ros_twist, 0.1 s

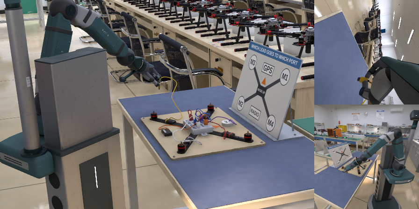R 8 -552 114, -49 -42 -77, 56 -82 10, 3, tips 17 33 107, 18 58 109, 6 45 62. Base. Camera -1437 1047 705, 65 -70 -30, -75 -66 -6

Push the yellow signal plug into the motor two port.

twist: {linear: {x: 0.000, y: 0.000, z: 0.000}, angular: {x: 0.00, y: 0.00, z: 0.00}}
gripper: {position: 0.000}
thumb: {thumb_x: 0.000, thumb_y: 0.000, thumb_z: 0.000}
index: {index_x: 0.000, index_y: 0.000, index_z: 0.000}
middle: {middle_x: 0.000, middle_y: 0.000, middle_z: 0.000}
cmd_vel: {linear: {x: 0.057, y: 0.000}, angular: {z: -0.17}}
